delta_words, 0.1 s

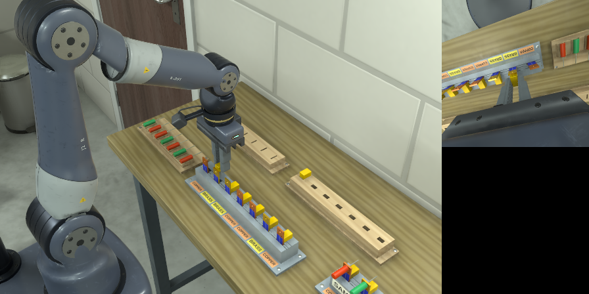R -29 742 870, 0 100 0, -57 0 82, 14. Base. Camera 827, -3 62 78, 100 4 0

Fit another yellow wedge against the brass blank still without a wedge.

R left 1 down 2 close 14 B500500500
